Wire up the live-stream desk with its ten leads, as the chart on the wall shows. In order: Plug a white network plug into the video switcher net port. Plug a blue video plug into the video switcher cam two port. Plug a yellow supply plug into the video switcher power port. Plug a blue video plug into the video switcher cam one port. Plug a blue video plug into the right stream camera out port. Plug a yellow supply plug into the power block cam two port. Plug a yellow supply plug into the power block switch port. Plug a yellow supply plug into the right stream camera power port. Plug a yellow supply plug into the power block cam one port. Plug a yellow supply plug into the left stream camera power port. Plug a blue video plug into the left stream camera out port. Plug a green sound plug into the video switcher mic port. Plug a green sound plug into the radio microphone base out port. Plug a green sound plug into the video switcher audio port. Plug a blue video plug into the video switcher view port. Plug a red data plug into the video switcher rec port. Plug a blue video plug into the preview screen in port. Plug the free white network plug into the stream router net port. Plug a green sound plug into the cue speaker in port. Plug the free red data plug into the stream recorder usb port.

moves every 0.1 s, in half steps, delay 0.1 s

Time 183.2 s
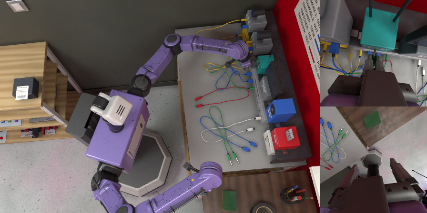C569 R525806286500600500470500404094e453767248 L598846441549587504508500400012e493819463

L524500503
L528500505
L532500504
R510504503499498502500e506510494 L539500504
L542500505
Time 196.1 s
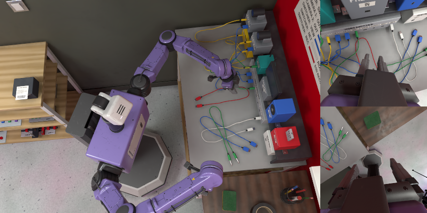C569 R526807287500600500470500405094e453768249 L573847401541590483462500408026e491817464

L485528342501556503500e576516440
L485528344501556503500e579516431
L485528342501556503500e576522426
L485528344501556503500
L485528344502556501500
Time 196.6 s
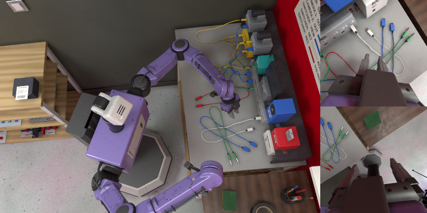C569 R526806287500600500470500405094e453767249 L570853369529591470429500430026e507821450

L484528346502556501500e568520398
L484530348504556501500e562520392
L483536356504554501500e552526391
L485542369502548501500e542524394
L489542398503538499500e526526418
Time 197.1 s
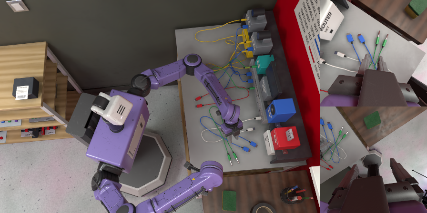C569 R526806287500600500470500405094e453767249 L566859338515592464407500463026e520825428

L492536428501526498500
L496522461
hold
L499502496500502500500
L500500500
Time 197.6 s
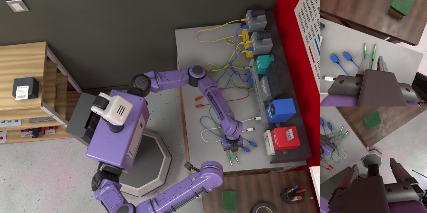C569 R526806287500600500470500405094e453767249 L565865326509592463403501477026e522828420

hold
hold
L500512500494500498500
L499524497488500498500
L497542495482500496500
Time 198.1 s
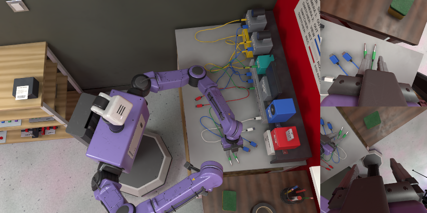C569 R526806286500600500470500405094e453767249 L565867326510591461403501478026e521829421

L498552493478500495500
L498556493482500496500
L497550495e488536513
L499538497
L498526499
